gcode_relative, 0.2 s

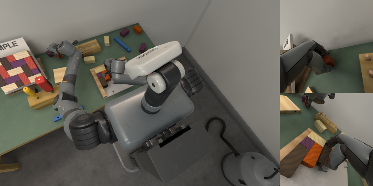R 483 -12 46, 3 0 -100, 100 0 3, 76, tips 16 1 124, 28 94 125, 6 94 125, -14 43 57. L 763 247 40, 19 13 -97, -80 -56 -23, 32, tips 16 -23 123, 26 -72 125, 6 -72 124, -13 -41 62. Base. Camera -43 147 905, 30 -28 -91, -49 -87 10

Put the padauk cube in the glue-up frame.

T1 G91 G1 X11.3 Y1.2 Z2.2 A0.1 B-0.2 C0.0 S76.7
T1 M100 (thumb) -0.1 -1.0 0.0
T1 M100 (ring) 0.0 -0.5 2.5
T2 G91 G1 X-7.5 Y-8.0 Z30.0 A-0.8 B1.4 C-1.1 S17.6
T2 M100 (ring) 0.0 0.0 -1.5
